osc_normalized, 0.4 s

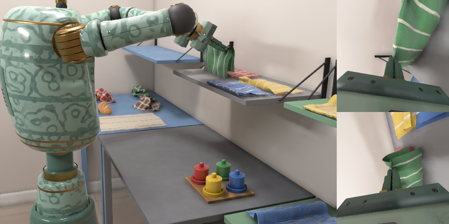R 632 -80 1259, 88 -3 -48, -48 5 -88, 2. L 638 89 1261, 88 -5 -47, -47 1 -88, 2. Base. Camera -147 -1399 1408, 37 89 -26, 92 -38 1

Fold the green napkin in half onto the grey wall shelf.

[-0.132, 0.009, -0.094, -0.009, 0.034, 0.000, 1.00, -0.127, 0.009, -0.094, 0.003, 0.037, -0.001, 1.00, 0.000, 0.000, 0.000]
